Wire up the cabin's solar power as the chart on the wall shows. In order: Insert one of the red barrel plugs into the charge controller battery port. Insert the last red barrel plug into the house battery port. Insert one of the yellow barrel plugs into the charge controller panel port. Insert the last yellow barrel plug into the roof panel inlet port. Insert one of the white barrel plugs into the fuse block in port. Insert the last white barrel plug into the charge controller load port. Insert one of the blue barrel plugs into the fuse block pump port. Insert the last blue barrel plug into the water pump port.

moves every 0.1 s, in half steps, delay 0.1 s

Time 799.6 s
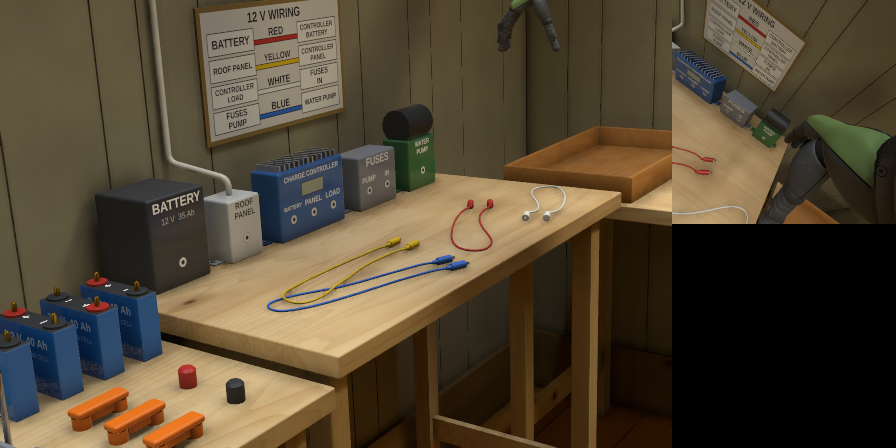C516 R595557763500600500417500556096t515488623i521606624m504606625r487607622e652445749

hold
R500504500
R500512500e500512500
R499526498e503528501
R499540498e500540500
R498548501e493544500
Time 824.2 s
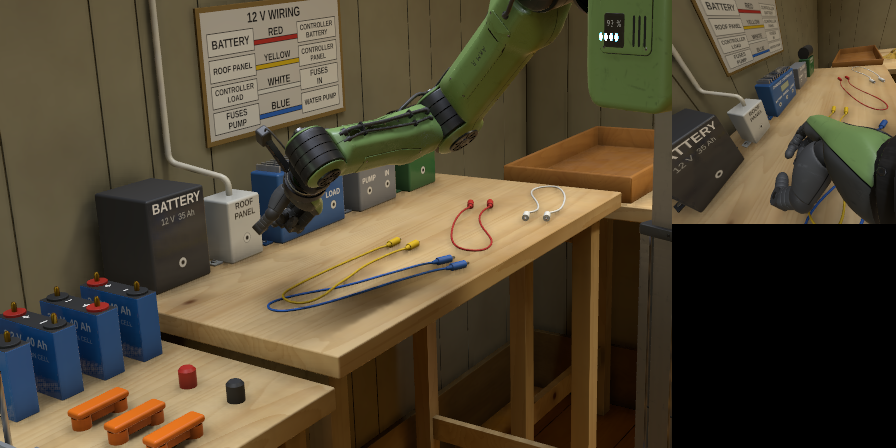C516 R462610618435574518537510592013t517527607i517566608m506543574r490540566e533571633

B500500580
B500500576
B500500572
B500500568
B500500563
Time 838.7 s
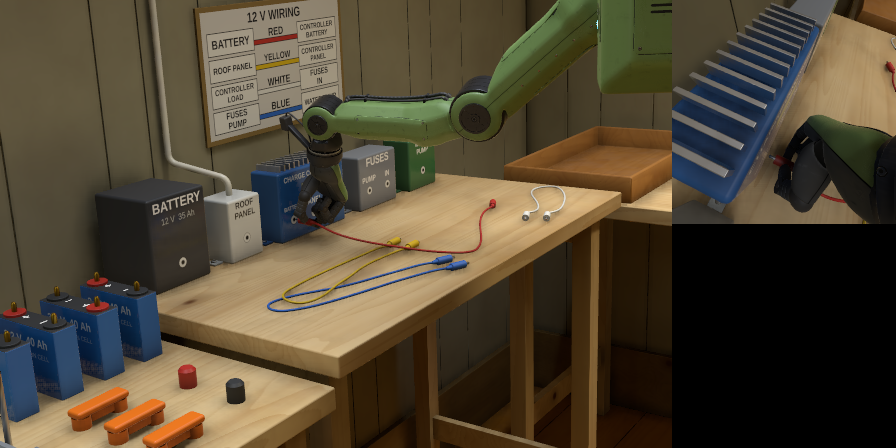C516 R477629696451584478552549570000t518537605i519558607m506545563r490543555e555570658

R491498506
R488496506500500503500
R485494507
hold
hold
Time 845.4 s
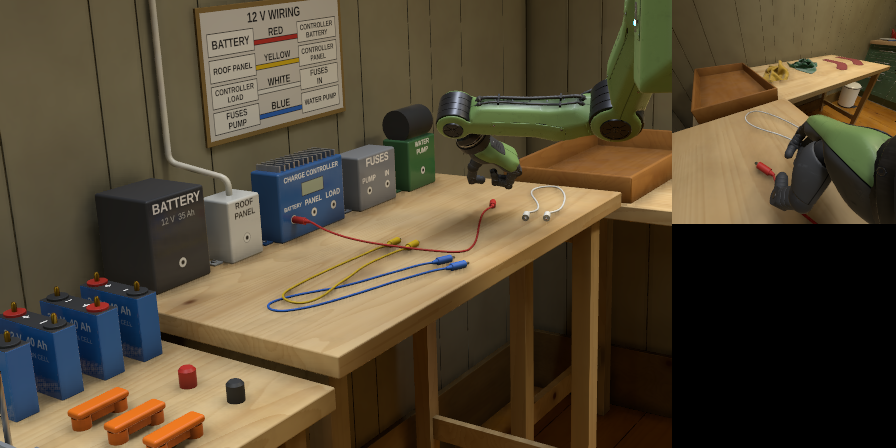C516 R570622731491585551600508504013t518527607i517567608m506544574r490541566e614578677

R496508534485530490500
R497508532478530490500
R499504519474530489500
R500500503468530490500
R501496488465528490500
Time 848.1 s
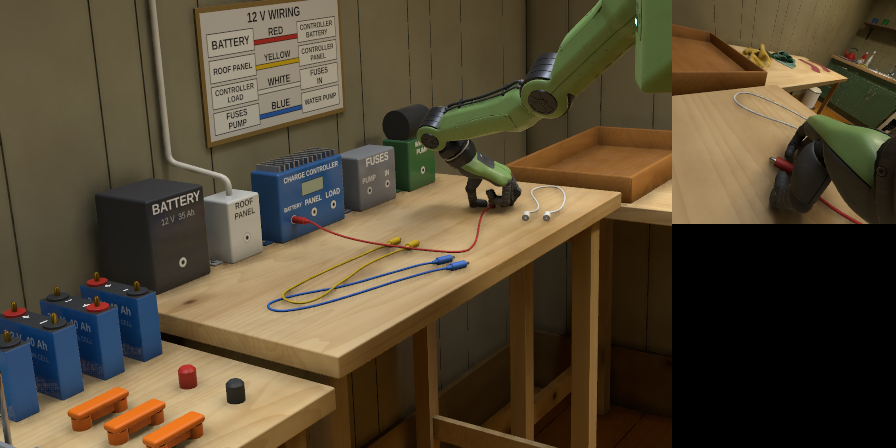C516 R573637741505597525599499485012t518528606i518566608m506544574r490541566e590566680

Ri501495500
Ri501495500
Ri501495500
Rt500502501i500495500
Rt500499500i500499499
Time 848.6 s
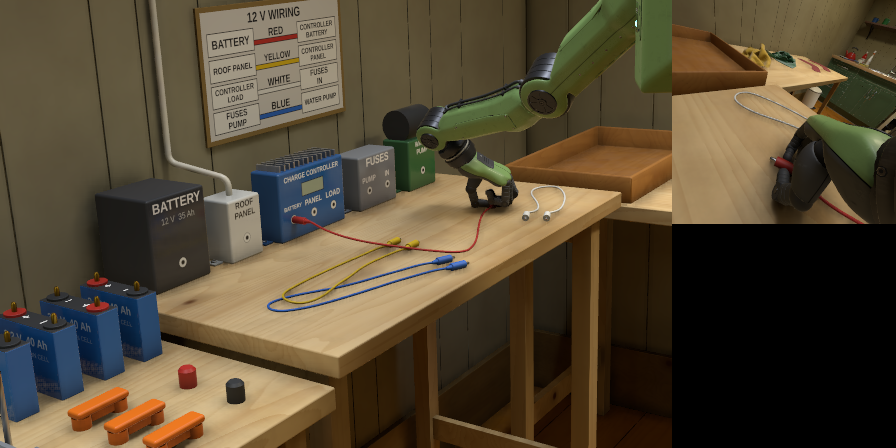C516 R573637741505597526599499485004t517532606i519559608m506544574r490541566e590566681

Rt501509495i502491494m500500498r500500499
Rt502519489i504483487m500500497r500500497
Rt503525484i505478483m500500497
Rt503519489i504482488m500500497r500500497
Rt502514493i503485492m500500497r500500497
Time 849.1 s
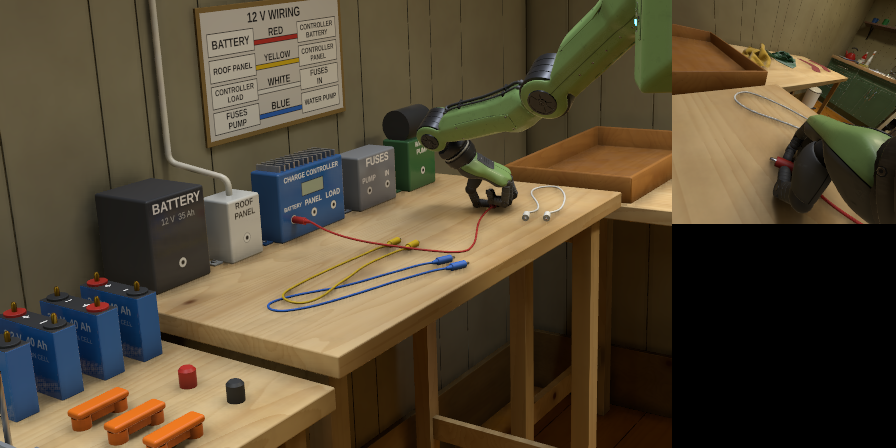C516 R573637741505597525599499485000t518535605i519557606m506544571r490541563e590566680

Rt501510495i502489494m500500497
Rt501508496i502490495m500500497r500500497
Rm500500497
R500496500m500500497r500501497
R498478499500500497500
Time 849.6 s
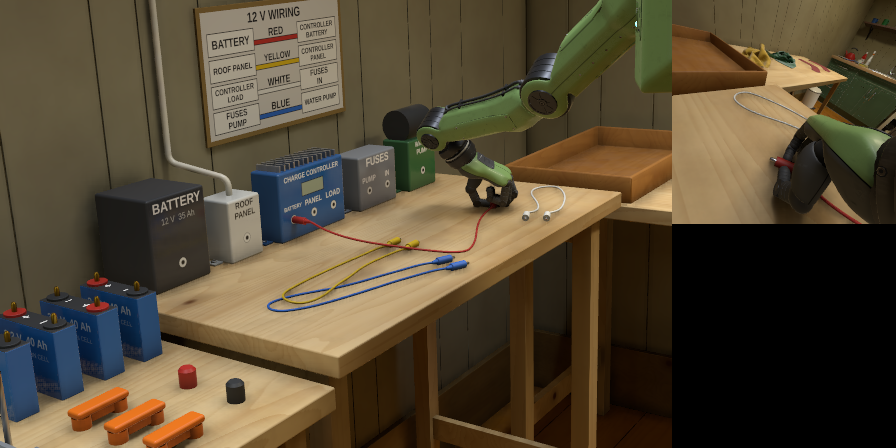C516 R573637741505597525599499485001t518535605i519557607m506544566r490541559e590566680

R492456497501498496500m500501498r500501498
R473444486504490498500
R451442473507480505500t501510494i502489493m500501498r500501499
R426446459510468514500t502513492i503486491
R411450453510460521500t502515491i503484490
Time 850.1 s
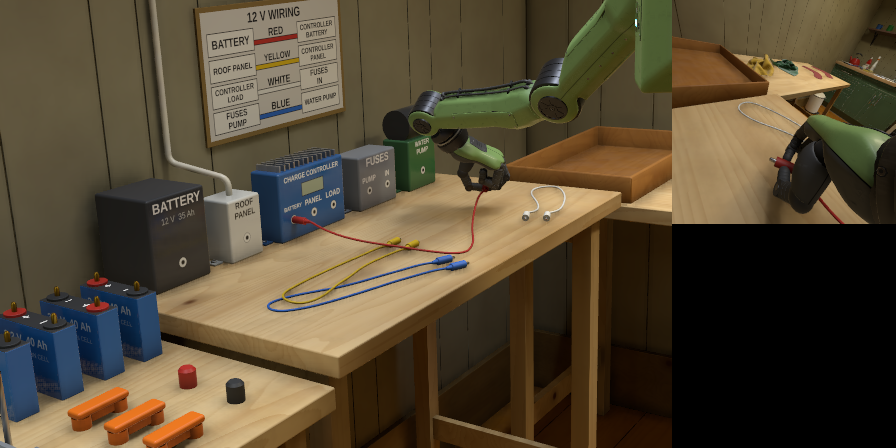C516 R565625738501596529600500496001t518535605i519557607m506545563r490542556e596571679

R408456450506460526500t502518489i504482488
R412462455504464525500t503520487i505480486
R427472464501474520500t503522485i505479484
R448480476498486513500t502519488i504482487r500501499
R470490487498494506500t502514492i503485491m500501498r500501498
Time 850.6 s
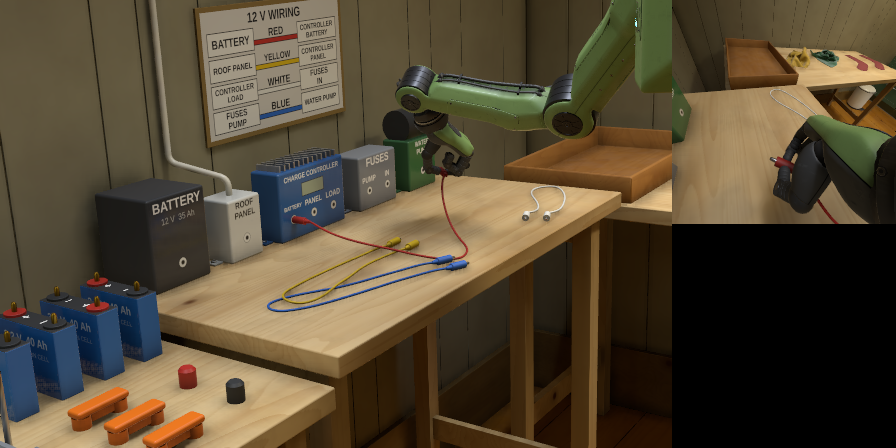C516 R543615726473592530595520526000t518535605i519557607m506545562r490543556e597575675

Rt501510495i502489494
Rt501508495i502490494m500500499
Rm500499501r500500501
hold
B500500506
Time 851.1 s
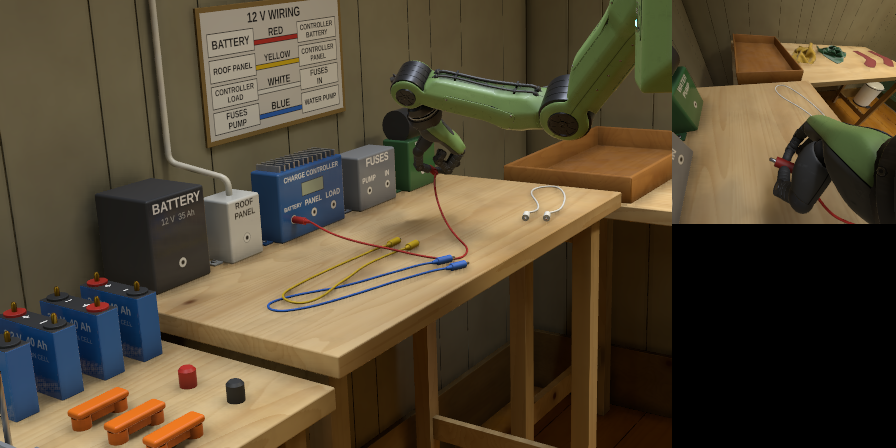C516 R540614725471591528594521527001t518535605i520557607m506545561r490544555e596575675

B500500517
B500500531
R497498498500500500500 B500500543
B500500553
B500500562
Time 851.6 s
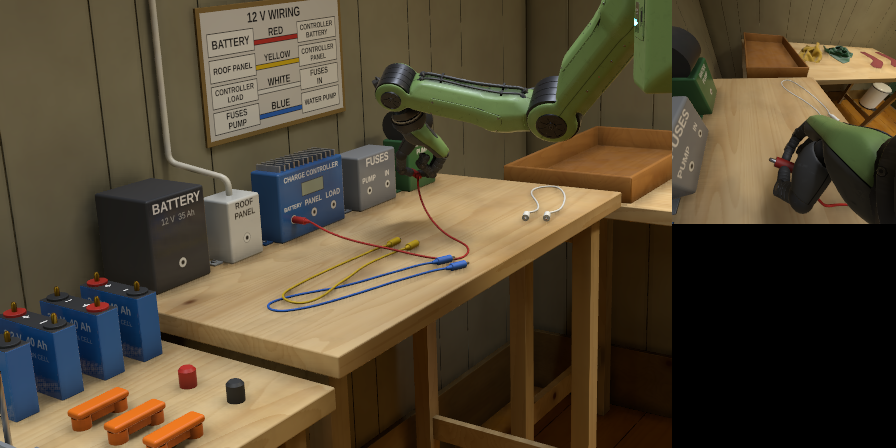C516 R525614715468591525590522537001t518535605i520557607m506545562r490544555e584575670

B500500569
R499500499 B500500573
B500500576
B500500577
B500500577
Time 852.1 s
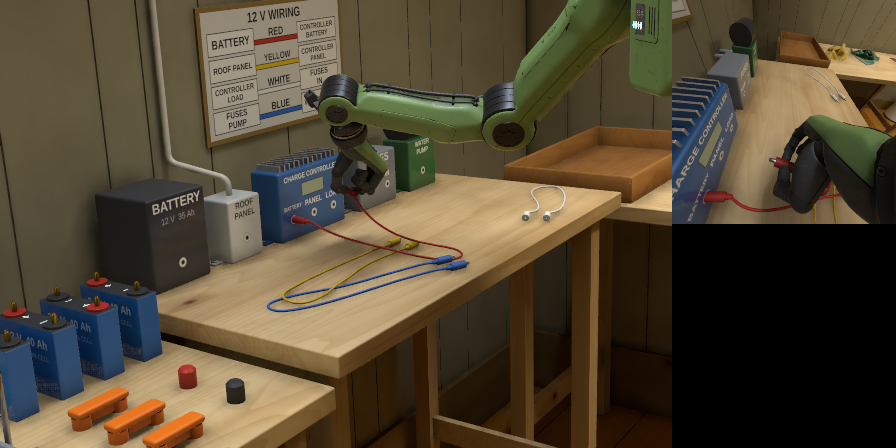C516 R492614683463591516578522559001t518535605i520557607m506545562r490544555e560575654

B500500573
B500500568
B500500560
B500500552
R503500501 B500500541
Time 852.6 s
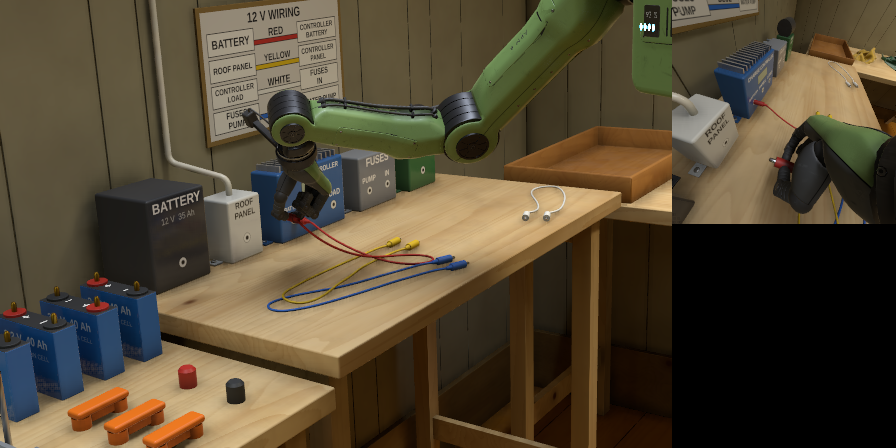C516 R470614645460591506560522577001t518535605i520557607m506545562r490544555e544575635

B500500529
B500500516
R499500502 B503500504
B514500492
B530499482
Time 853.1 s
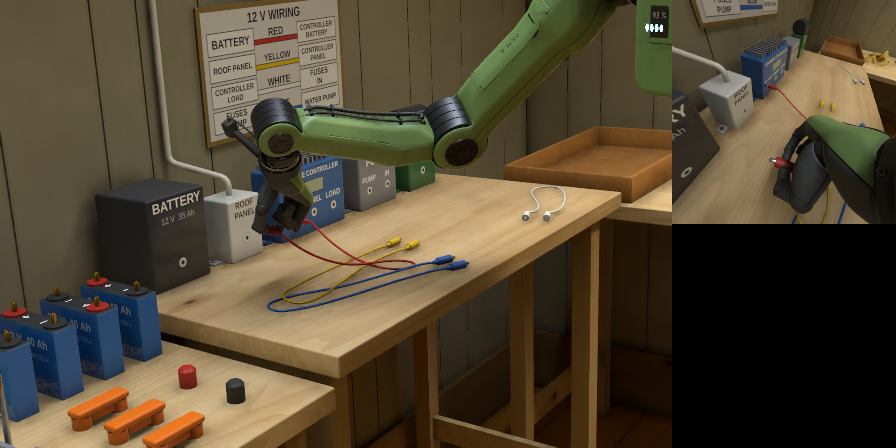C516 R465614633459591503554521581001t518535605i520557607m506545562r490544555e539575629

B543499474
R493504496 B548499472
B545499475
B533499480
R507496502 B516500490
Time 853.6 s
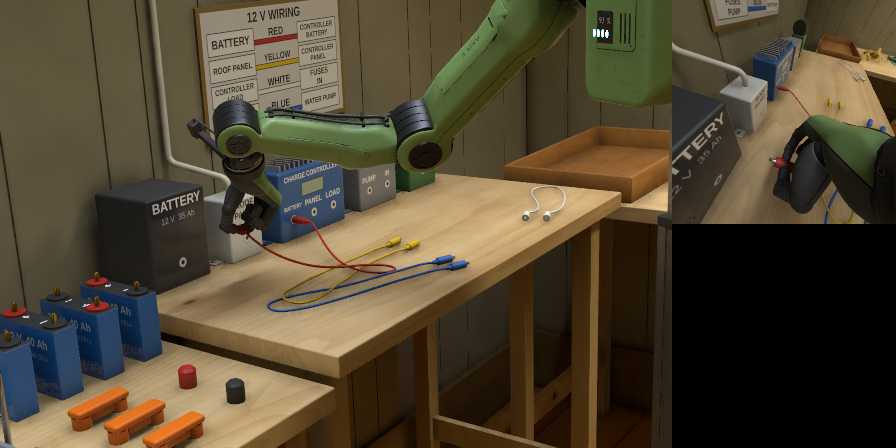C516 R450614637460592507561521576001t518535605i520557607m506545562r490544555e525575628

hold
hold
Rt502509495m500500501
hold
hold
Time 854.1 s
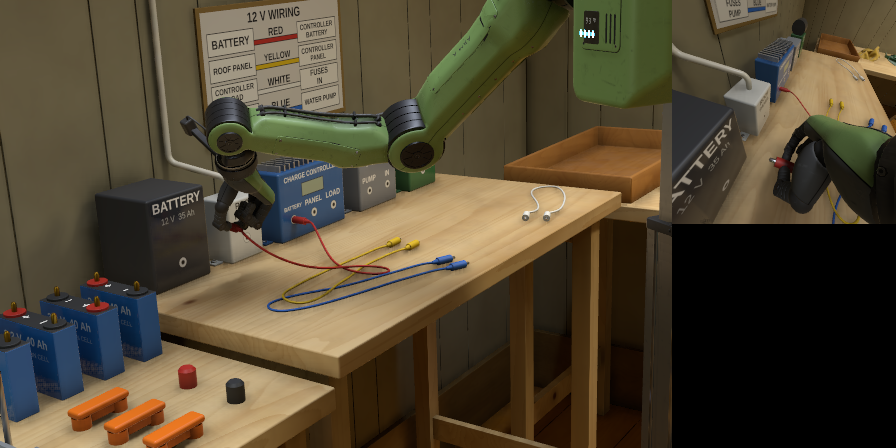C516 R450614638460591507562521575001t518535605i520557607m506545562r490544555e524575628

hold
hold
hold
hold
R487516499497500499500
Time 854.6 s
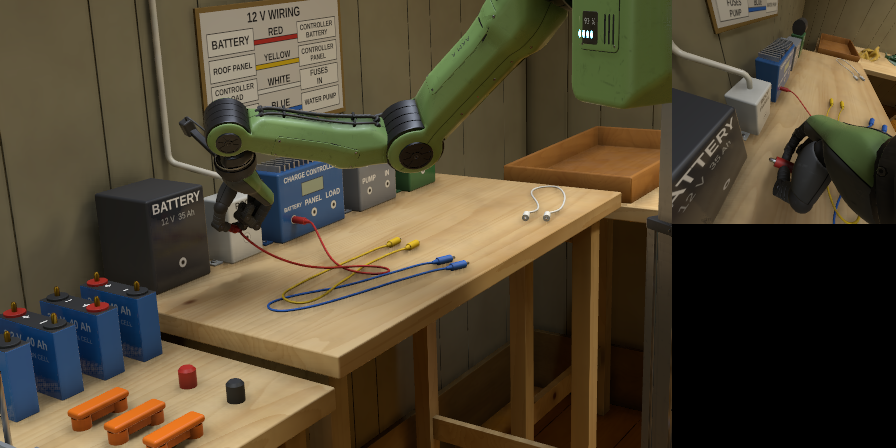C516 R450614638460591507562521575001t518535605i520557607m506545563r490544555e524575628

R471530498493500498500
R460540496490498497500
R455546496488496496500t502511494i501488493
R458544497488496496500t503514492i502485491
R465536498490498497500t503517490i502483489
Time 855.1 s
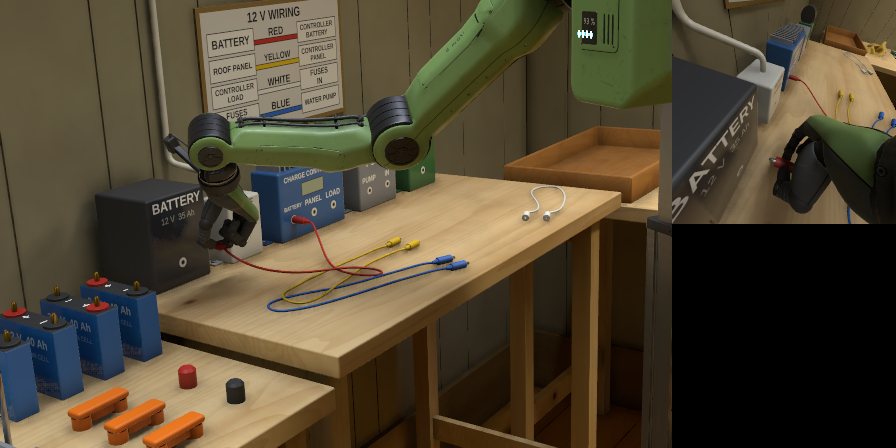C516 R441623638463593499562526574001t518535605i520557607m506545563r490544555e515570621

R475528497491498499500t503519488i503481487
R481520496494498500500t503521486i505480486
hold
R498502501t502517490i503484490m500501499
Rt502512493i503487493m500501498r500501499
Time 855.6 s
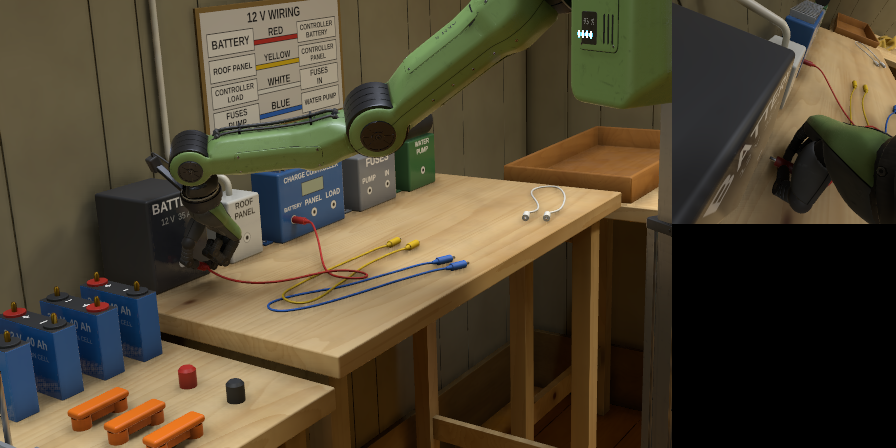C516 R436629637464593493561529574000t519535605i519557607m506545563r490544555e511566617

Rt501508495i502491495
R498498501500498500500m500499500r499500500
R493498505501494502500r500499500
R488496509501490504500
R488498509501492504500
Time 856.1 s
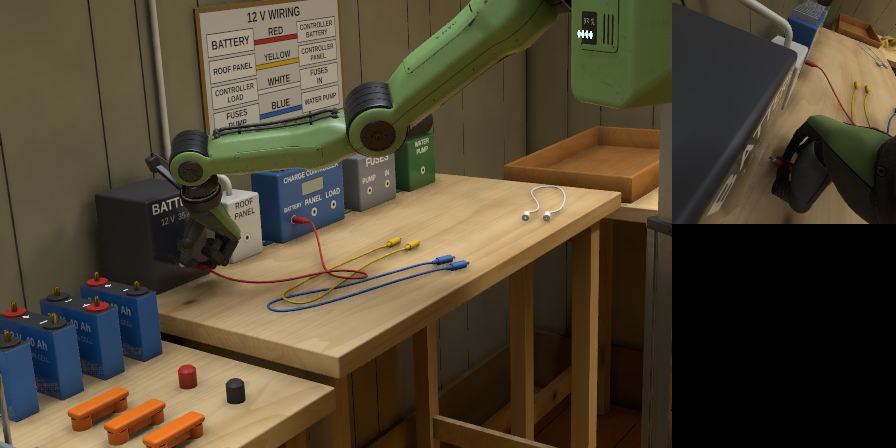C516 R435629638463593492558530576001t520535605i519557608m506545561r490544555e511566618

R490498508499496503500
R490500506
R489498504
R490498506499500503500t501511494i502487492m500500501r500500501
R488496507t501513493i502485490
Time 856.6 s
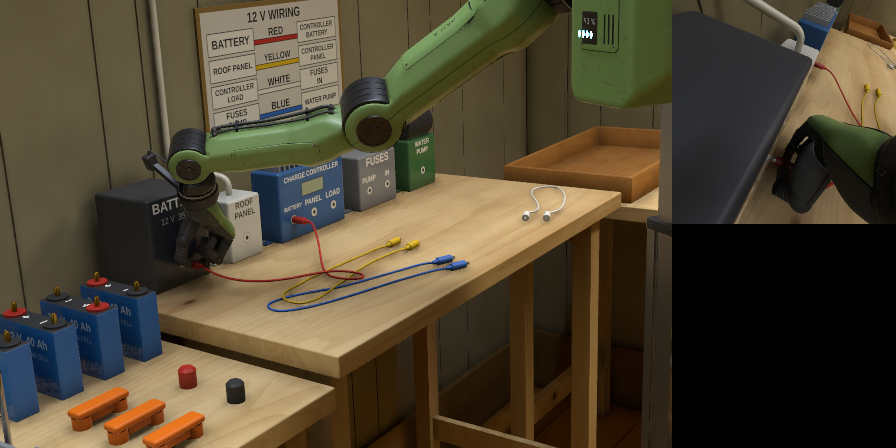C516 R432629639462592490556531577001t519535605i519557608m506545562r490543555e509564618

R489498504t502516491i504483488
R491498504t503518489i504481486
Rt504520487i505479485
Rt504521486i505478484
R491498504498500501500
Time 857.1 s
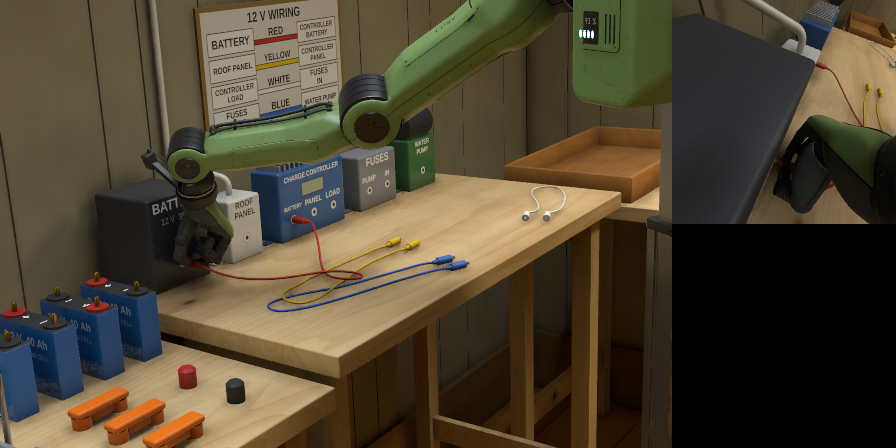C516 R432629640461591490555532577000t518536604i519557607m506545562r490543556e508563618

R483496506
R476494509497498503500
R471492513496498506500
R469492514494500507500
R473490508
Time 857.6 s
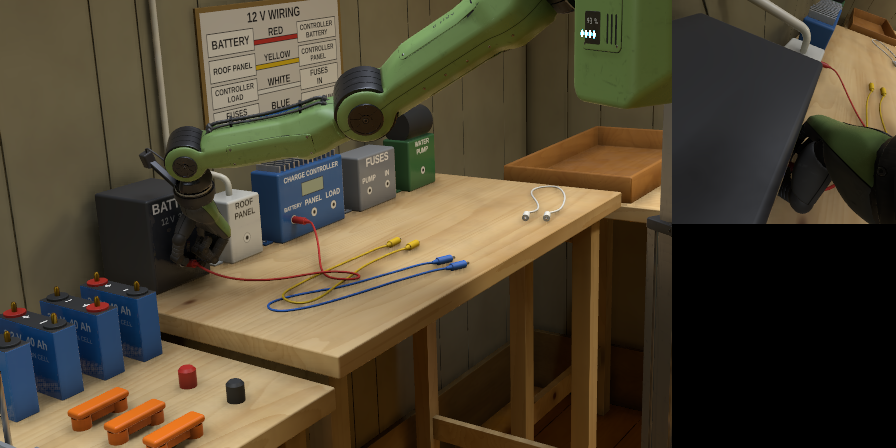C516 R430629641460591488555535576000t516537604i518558607m506545562r490543556e505558616

hold
R484492504501498502500
R493494503503498501500
R500498500504498499500
R504500500504498499500
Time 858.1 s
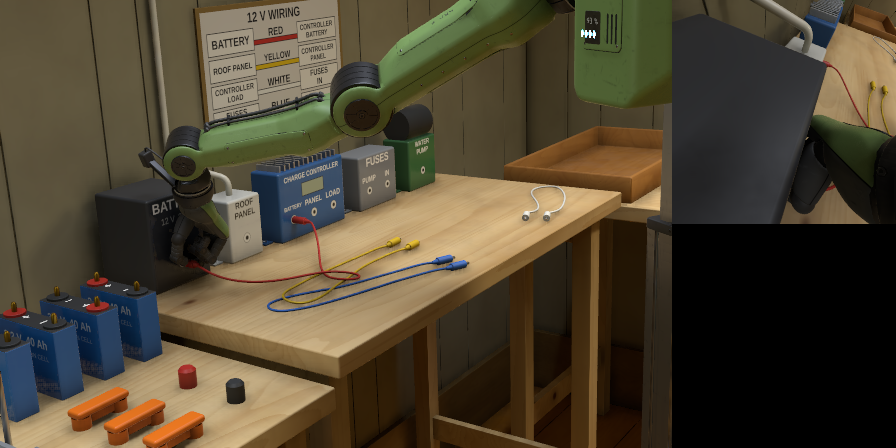C516 R430629641460591489556534576000t516537604i518558607m506545562r490543556e506560617

R504500499
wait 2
Rt502515491i504483489
Rt500505497i501493497
Rt500499500i501500500
R502500499t500498500i500501500
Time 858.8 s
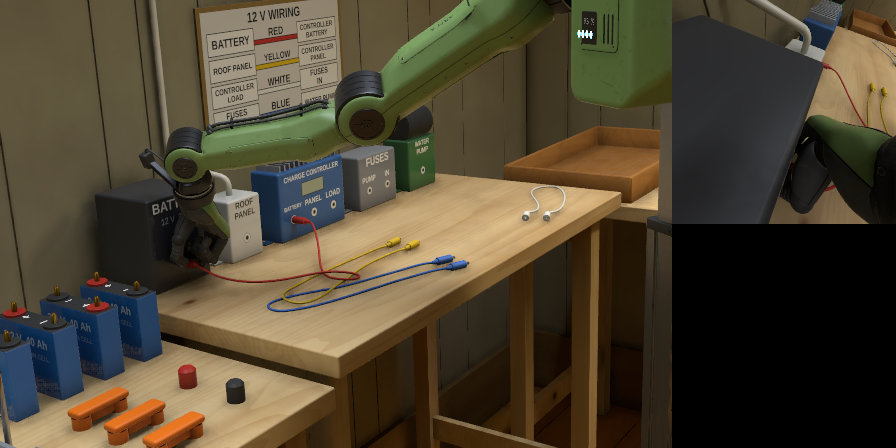C516 R430629641460591489555533577001t517536605i518559608m506545562r490543556e507562618

Rt501496501i500502499
Rt500496500i499503499
Rt500493502i499506499m500499505r500498504
Rt500496501i499505500m500499506r500499505
Rm500500507r500499505
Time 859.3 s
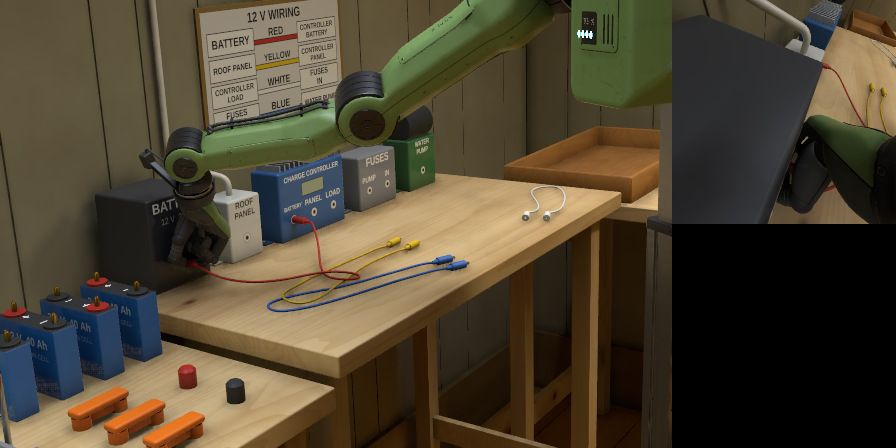C516 R430629641460591489555533577010t517529606i518564607m506544565r490542558e507562618

Ri500500501m500500506r500499505
R502498499t500499500i500501500m500500505r500499505
R508486499503500497500r500499504
R515474499505500496500m500500502
R526466501509500496500
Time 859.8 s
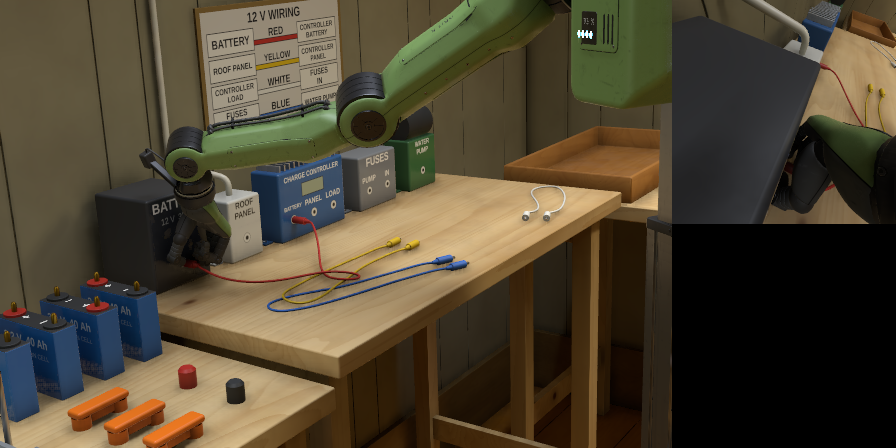C516 R431627640461592491556531577013t517527606i517567607m506544573r490540566e509564619

R539466502513496499500
R557472504517490500500
R573480506520482501500
R590488511523468500500
R600494515527452498500
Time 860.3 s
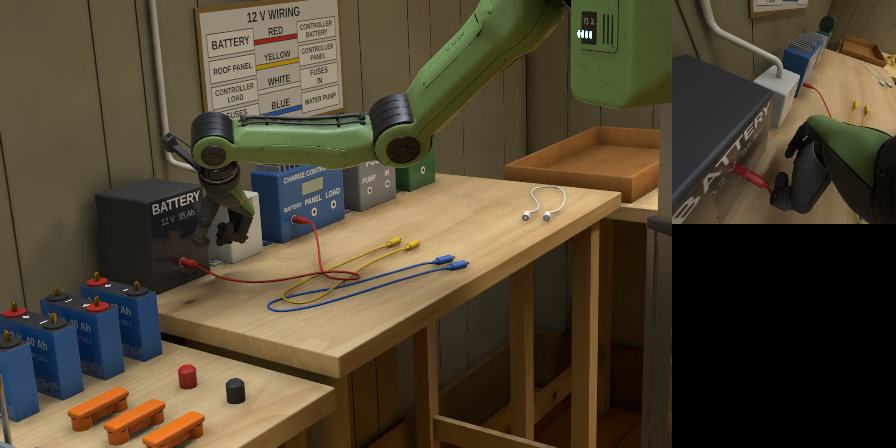C516 R446620642462592500547519586013t517527606i517567607m506544574r490540566e528577632

R603500516527440492500
R596502515528432485500
R590504512529430480500
R589504513528430478500
R589506513526436477500
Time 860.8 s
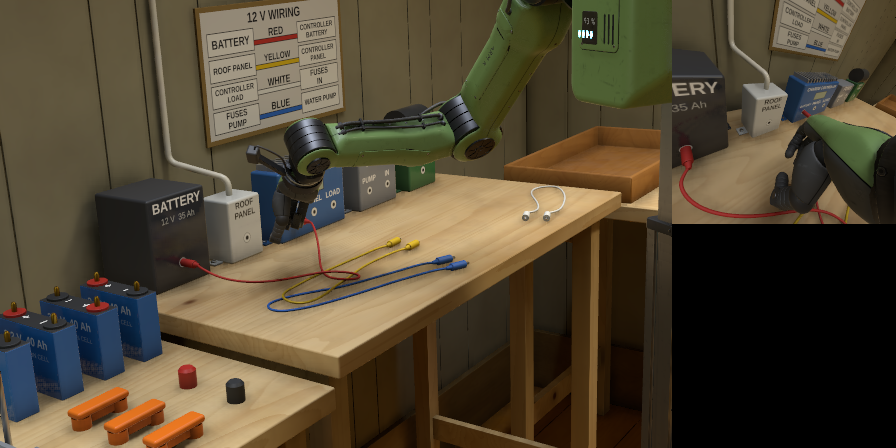C516 R472620647471596505491492599013t517527606i517567607m506544574r490540566e556573657

R589506513524442478500
R576506509516456481500
R558506506510474488500
R533506502504490494500
R513504499
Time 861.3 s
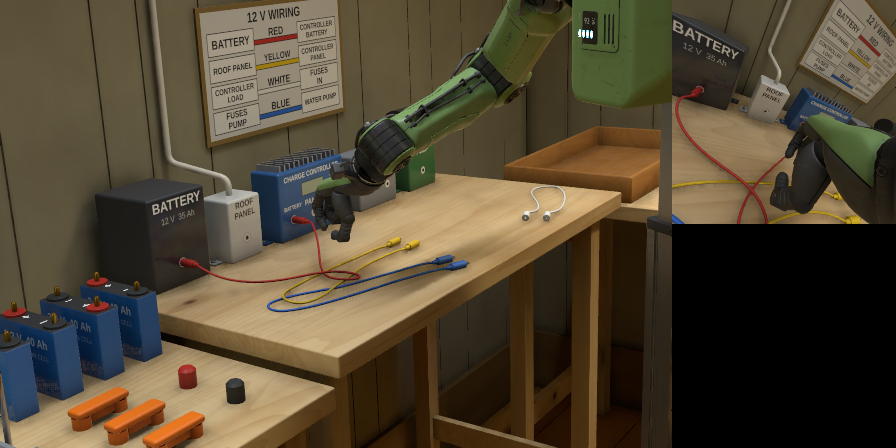C516 R492621650483598511451482585013t517527606i517567607m506544574r490540566e565556672

R502502499499500498500
hold
hold
R502500499500500500500 B500500505
B500500517
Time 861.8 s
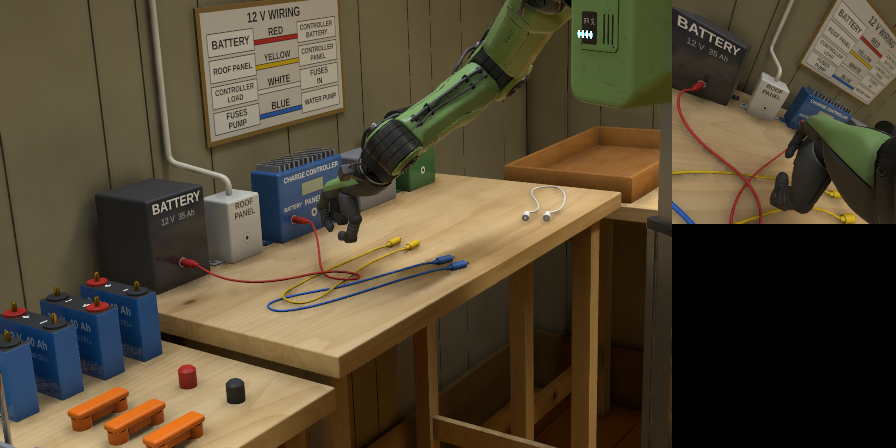C516 R493621650483598511450482585013t517527606i517567607m506544574r490540566e565556671

R499500498 B500500533
R497500497 B500500547
R497500497 B500500558
B500500566
R500498498 B500500571
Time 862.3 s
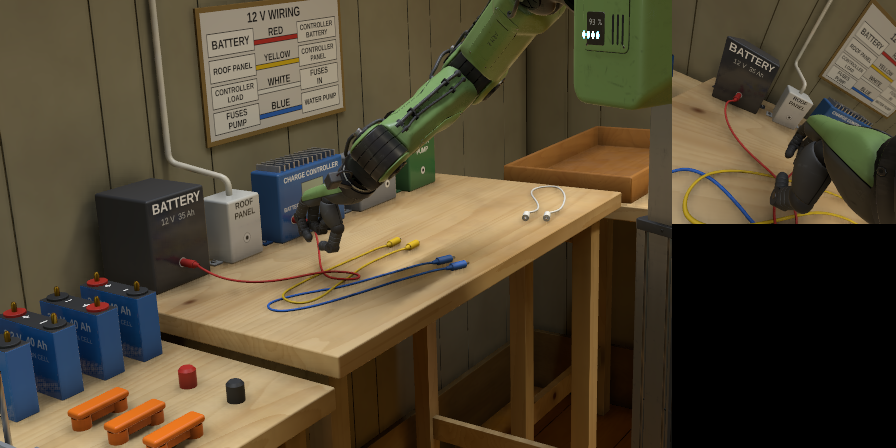C516 R481621631482598508438482576013t517527606i517567607m506544574r490540566e547556662

B500500572
R500500498 B500500570
B500500565
B500500557
B499500545
